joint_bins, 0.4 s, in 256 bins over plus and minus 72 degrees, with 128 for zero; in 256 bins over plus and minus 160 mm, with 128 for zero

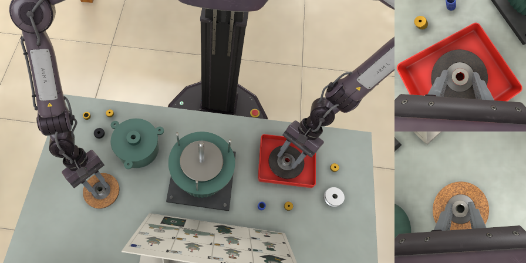R joints 66 45 -122 61 -10 18 -111, 552 -308 25, 32 38 -87, 77 -64 0, 30. L joints 56 68 -124 102 6 -15 -111, 362 274 27, 41 -28 -87, -56 -83 0, 46. Torso joints 855. Base. Camera 842 75 1178, -42 -8 -90, -16 99 -2

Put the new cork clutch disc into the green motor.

138 137 128 144 122 123 128 43 135 137 131 139 119 125 128 114 128 128 128 128
